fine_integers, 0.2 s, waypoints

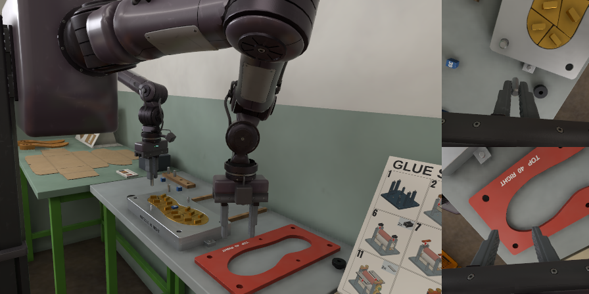R 310 -302 94, 0 0 -100, 86 -51 0, 48. L 356 206 88, 1 0 -100, -97 -25 -1, 11. Base. Camera -118 -775 399, 61 77 -19, 79 -61 3
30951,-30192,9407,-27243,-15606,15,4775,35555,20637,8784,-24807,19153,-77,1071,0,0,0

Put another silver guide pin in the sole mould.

30943,-30182,9419,-27238,-15604,9,4775,30809,17793,8887,-24825,19188,-59,0,13,-9,-1
